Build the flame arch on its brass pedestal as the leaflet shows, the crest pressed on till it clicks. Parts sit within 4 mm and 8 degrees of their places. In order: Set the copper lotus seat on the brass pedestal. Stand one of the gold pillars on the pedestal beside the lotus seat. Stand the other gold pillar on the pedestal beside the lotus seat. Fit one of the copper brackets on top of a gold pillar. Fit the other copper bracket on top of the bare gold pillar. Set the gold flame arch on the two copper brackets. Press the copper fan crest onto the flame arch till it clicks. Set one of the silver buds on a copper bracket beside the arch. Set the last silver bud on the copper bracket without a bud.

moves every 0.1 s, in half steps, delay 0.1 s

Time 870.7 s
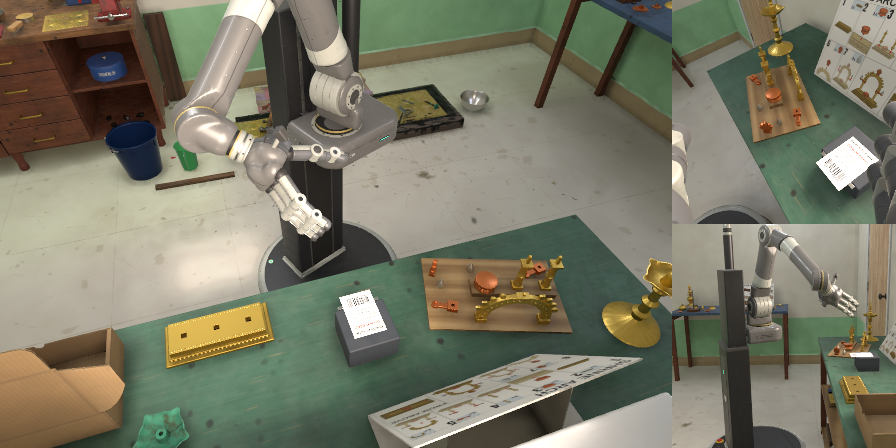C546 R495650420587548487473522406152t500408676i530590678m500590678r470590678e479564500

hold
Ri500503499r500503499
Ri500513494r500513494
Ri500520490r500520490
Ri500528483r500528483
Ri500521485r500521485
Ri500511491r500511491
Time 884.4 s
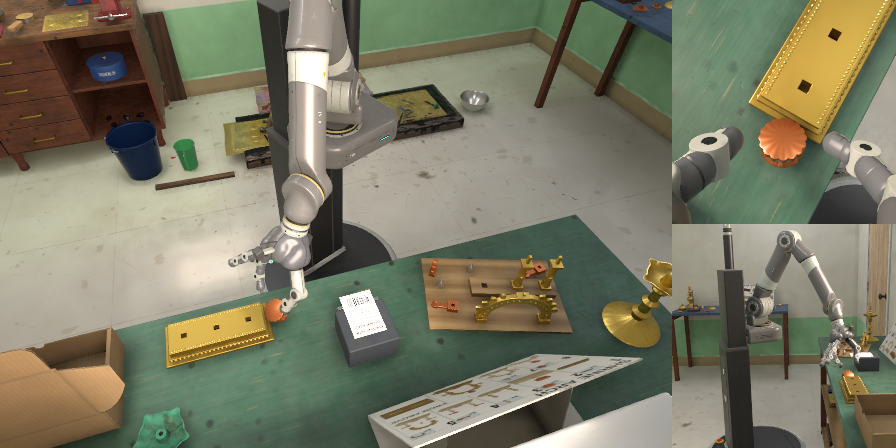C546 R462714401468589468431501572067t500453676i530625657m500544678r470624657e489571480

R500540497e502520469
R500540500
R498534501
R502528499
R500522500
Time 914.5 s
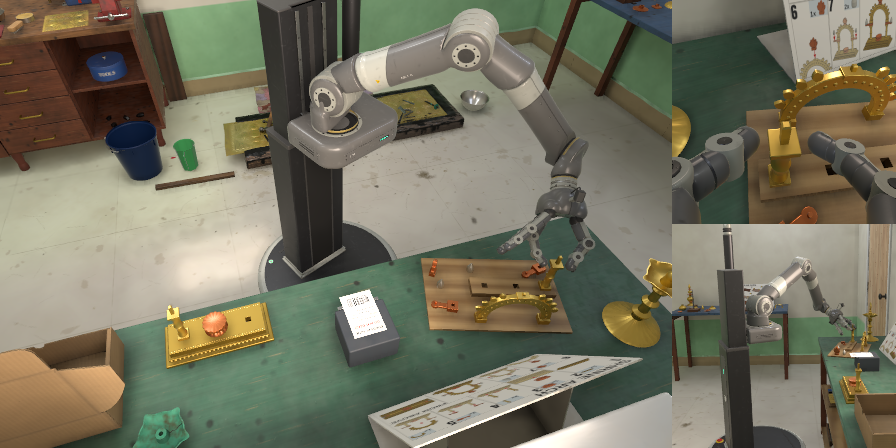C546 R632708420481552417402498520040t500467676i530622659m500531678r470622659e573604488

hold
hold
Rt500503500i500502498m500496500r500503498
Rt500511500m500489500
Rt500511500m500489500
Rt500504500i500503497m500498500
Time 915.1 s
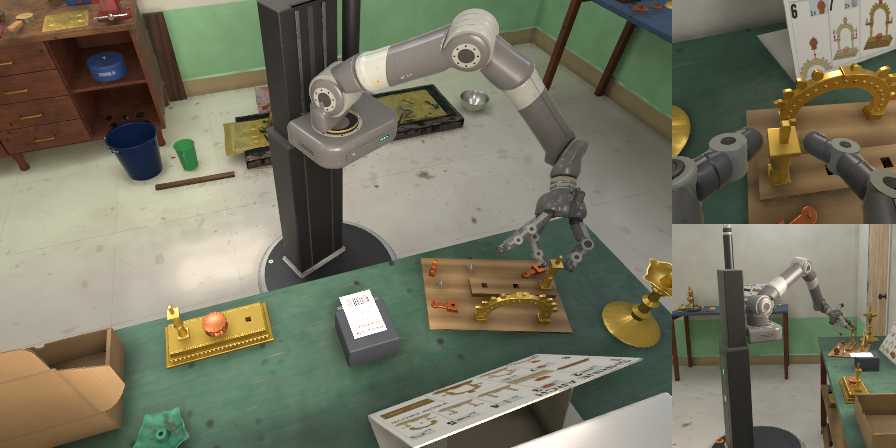C546 R632708420482553417402498520029t500472676i530621660m500524678r470624658e573605488

Rt500503499i500502498m500494498r500499501
Rt500508497i500499501m500485495r500493506
Rt500514495i500496504m500478491
Rt500514495i500493505r500492506
Rt500515495i500492506m500480492r500492506
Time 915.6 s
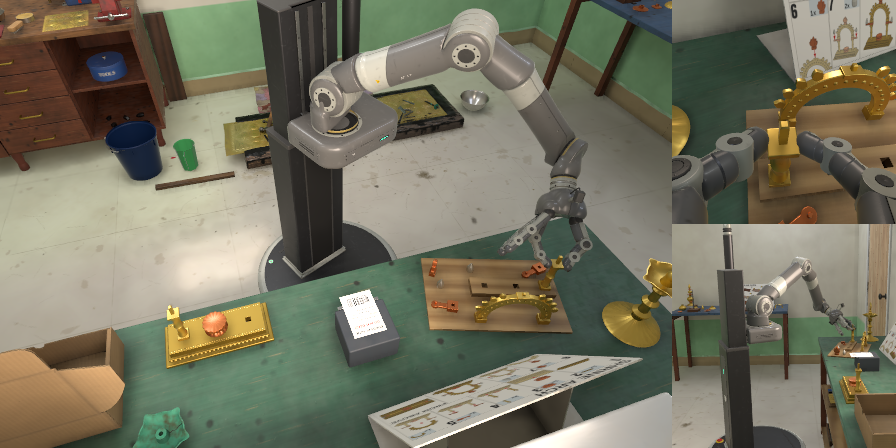C546 R631708420482553417402498520021t500476675i530617663m500519677r470619662e573605488

Ri500492506r500492506
Ri500492505r500492505
Rr500492505
Rr500492505
Ri500495503r500492505
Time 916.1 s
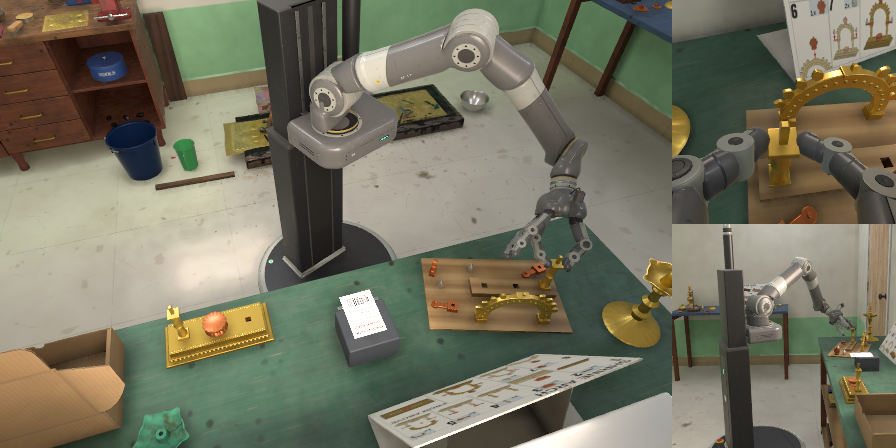C546 R631708420482553417402498520020t500476675i530606671m500520677r470607670e573605488

R500496500i500493504r500492504
R500492500
R500486500
R500482500r500496501
R500480500
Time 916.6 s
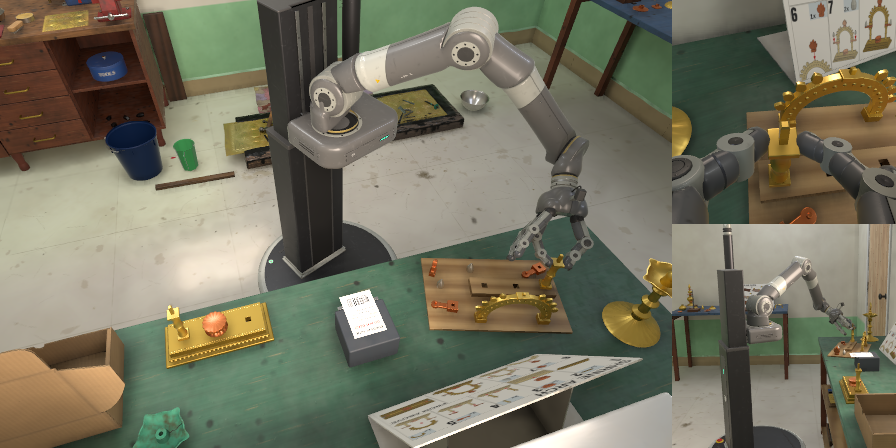C546 R632706420482553417402498520020t500476675i530599675m500520677r470597675e572604489

R500474500
R500464500
R498452501
R498436501e476468501
R496422501
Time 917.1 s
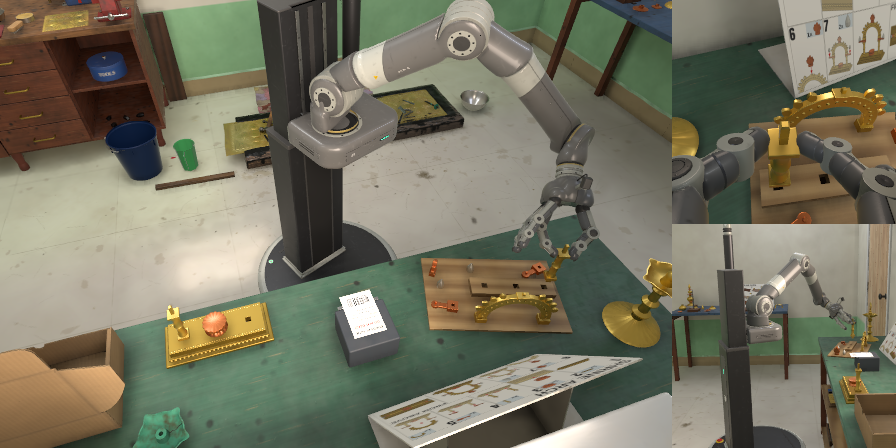C546 R632696420482552417402498520020t500476675i530599675m500520677r470594676e569599490

R482406496503500500500
R462402493504498499500
R427422489509498498500
R401452484512496499500
R387476482513494498500
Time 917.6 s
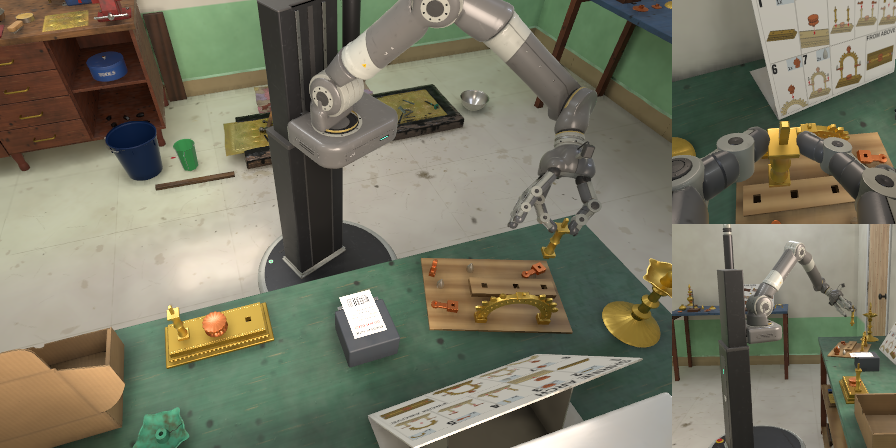C546 R620674418484557419402498518020t500476675i530599675m500520677r470594676e553582492

R383492482514494499500
R381496484514494499500
R383498482516494498500
R380496482516494498500
R381496481514496499500
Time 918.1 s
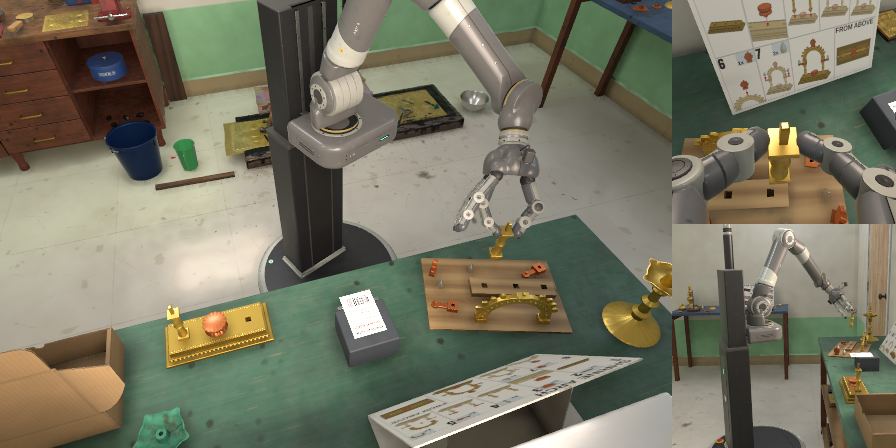C546 R587672414491567427401498510020t500476675i530599675m500520677r470594676e527566499

R383498482514496499500
R383498482514494499500
R381496481514494499500
R381496481513494500500
R383498482508494501500
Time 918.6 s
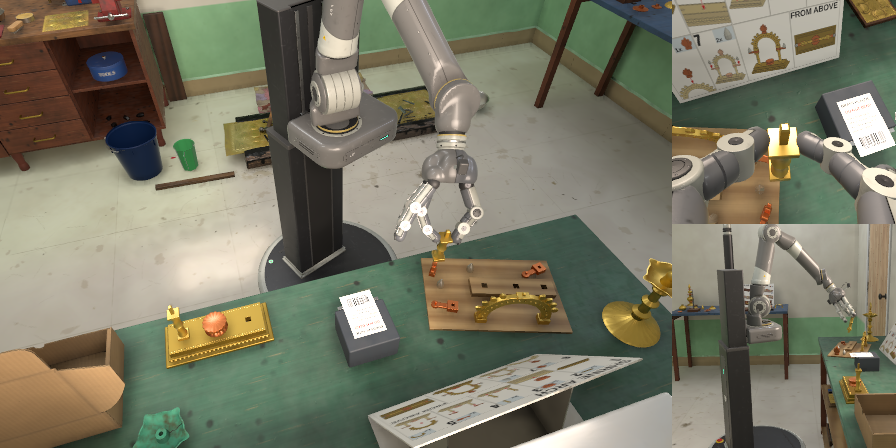C546 R554672409496576436400498504020t500476675i530599675m500520677r470594676e509559513

R383500482506494501500
R381500484500492500500
R384498484493492500500
R399498488491494502500
R416500490491496502500
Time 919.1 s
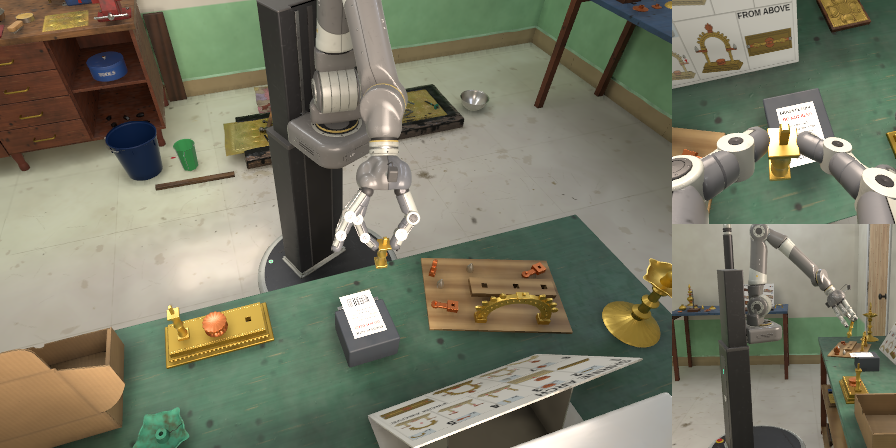C546 R521672405501576435400498497020t500476675i530599675m500520677r470594676e501558524

R426498490490498500500
R446498495494498499500
R470498497e507502502
R483500497498500501500e511502502
R482500499498500501500e511502502
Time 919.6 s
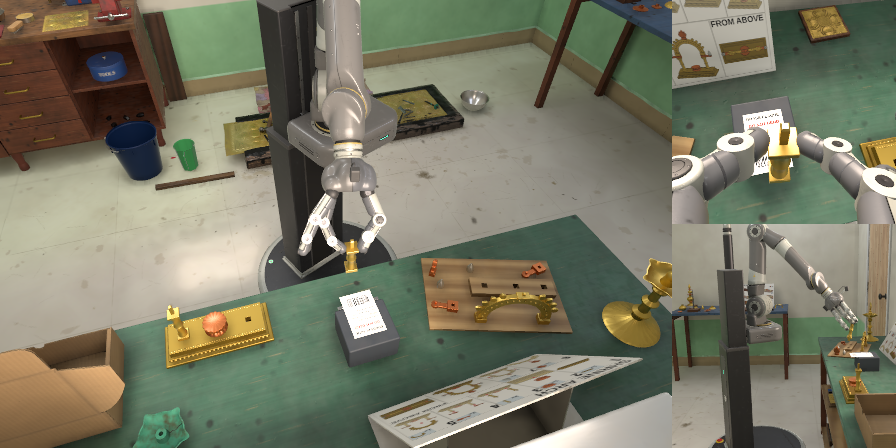C546 R507672403503573431400498494020t500476675i530599675m500520677r470594676e501558526

R482500499497500500500e510500500
R482500499497500500500e507500500
R483498497e503500498
R483498497497498500500e499500498
R483500497
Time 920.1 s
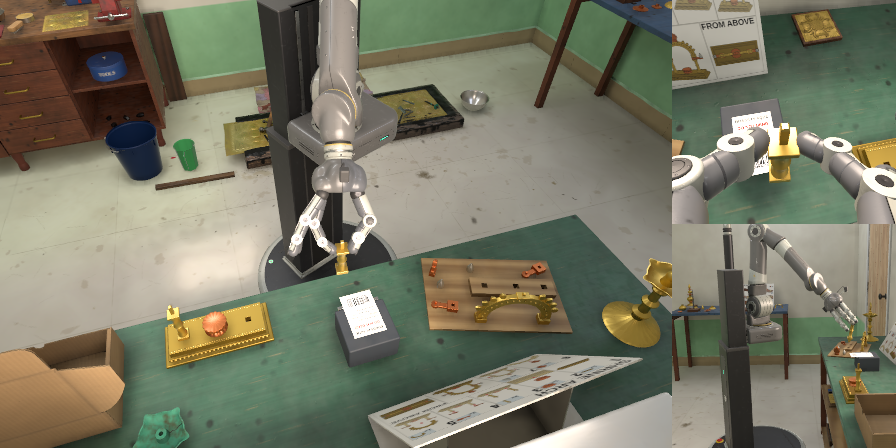C546 R502672402503571430400498494020t500476675i530599675m500520677r470594676e503558525

R483500497497498500500
R482498499
R482498499
R480500497498500501500
R450500492493498500500
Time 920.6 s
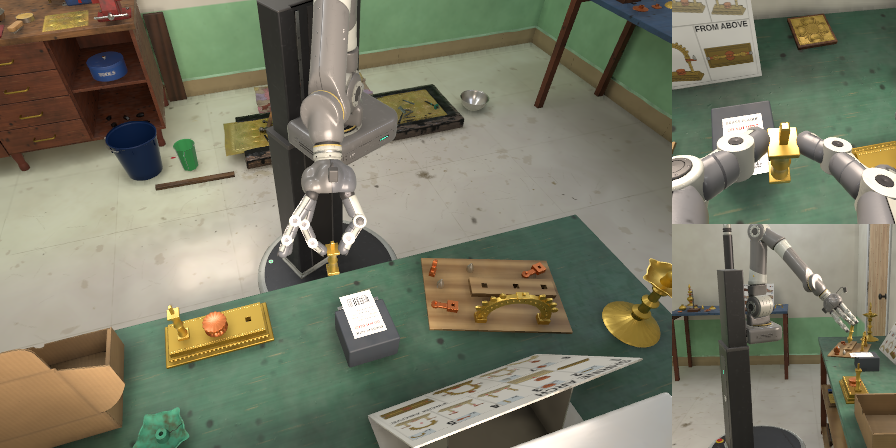C546 R497672402504570428400498493020t500476675i530599675m500520677r470594676e502558525

R409500488489494498500
R385500486486492498500
R379502485486492498500
R382504485486494498500
R382506485486494498500
